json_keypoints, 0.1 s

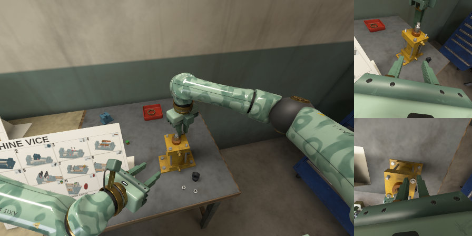R 513 -127 164, -1 0 -100, 38 -93 0, 21. L 368 16 173, 62 -62 -49, -71 -70 0, 48. Base. Head -13 44. Camera 127 -18 621, 71 -16 -69, -22 -98 0
{"right": {"points": [513.9, -126.6, 283.6, 505.2, -108.0, 163.6, 520.7, -146.2, 163.6]}, "left": {"points": [293.8, 90.1, 231.3, 343.7, -8.3, 173.0, 391.9, 39.7, 173.1]}, "base": [0.0, 0.0, 0.000], "head": [-0.221, 0.760]}

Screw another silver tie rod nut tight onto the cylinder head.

{"right": {"points": [513.3, -127.2, 283.2, 496.8, -113.9, 163.3, 528.3, -140.3, 163.1]}, "left": {"points": [293.9, 90.1, 231.2, 343.8, -8.2, 172.9, 392.1, 39.7, 173.0]}}
